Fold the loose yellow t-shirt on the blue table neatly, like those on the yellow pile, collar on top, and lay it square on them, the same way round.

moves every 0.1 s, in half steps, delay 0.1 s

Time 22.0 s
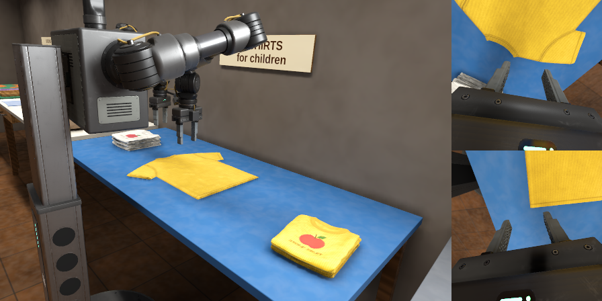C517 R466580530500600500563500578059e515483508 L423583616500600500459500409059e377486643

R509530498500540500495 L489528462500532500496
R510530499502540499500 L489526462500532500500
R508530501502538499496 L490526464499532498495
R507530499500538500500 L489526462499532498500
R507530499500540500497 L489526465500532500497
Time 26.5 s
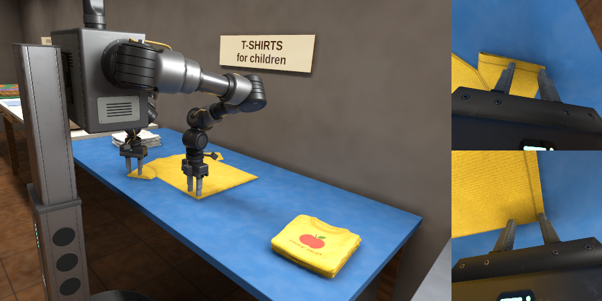C517 R474631529500600500570500429042e520529505 L403631571500600500403500522042e409541630

L500500500
R500500500 L500502500
R500502500 L500504500
R500504500 L500504500
R500506500 L500504500
R500506500 L500504500
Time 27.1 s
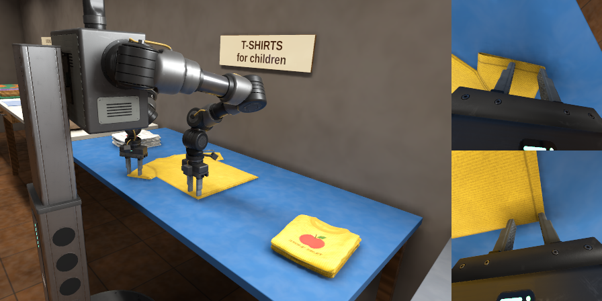C517 R474632529500600500570500428042e520529505 L403632571500600500403500522042e408541630

R499506498 L500504500
R499504498 L500504500
R500504500 L500506500
R500506500
R500506500 L500504500
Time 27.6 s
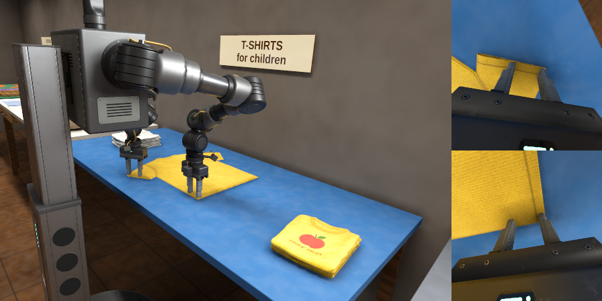C517 R474633529500600500570500429042e520530505 L403633571500600500403500522042e407542630

R500506500 L500504500
R500504500 L500506500
R500506500 L500506500
hold
L500506500
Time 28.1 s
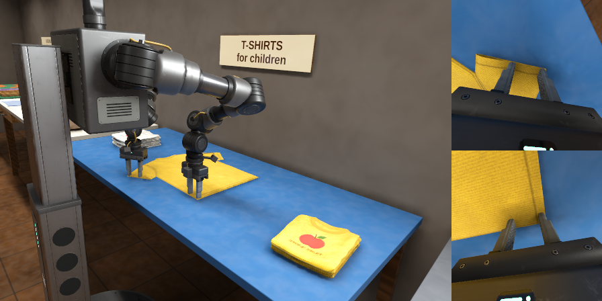C517 R474634529501600500570500428042e519531505 L403634571500600500403500522042e406543630

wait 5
L500504500
R500504500498500501490 L500504500500500500490
R498504501498500501490 L500504500500500500490
R497504503501500502490 L500504500500500500490
R495504504501500502496
